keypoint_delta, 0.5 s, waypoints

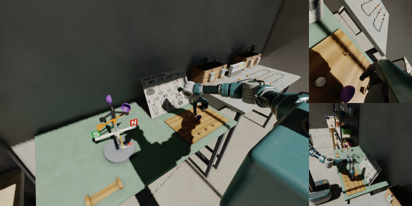R 314 596 783, 14 97 -19, 82 0 58, 36, tips 15 11 125, 15 82 125, 6 44 74, -10 40 66, -22 39 59. Base. Camera 683, 1 56 83, 100 -2 0

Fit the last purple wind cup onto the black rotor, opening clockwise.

R505543498501499500494500494t500500500m500499499r500500500l500500500 B500500500
